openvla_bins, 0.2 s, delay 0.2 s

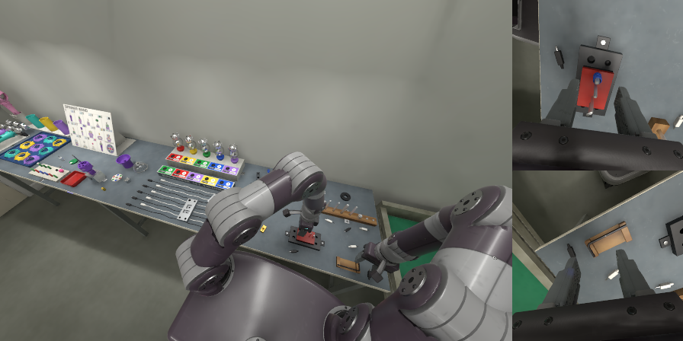R 427 362 663, -1 65 76, -84 -42 35, 50. L 208 261 777, 0 65 76, 27 -73 63, 50. Base. Camera 869, 0 -65 -76

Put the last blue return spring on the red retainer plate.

128 128 128 128 128 128 137 102 101 137 128 93 87 134 128 128 128
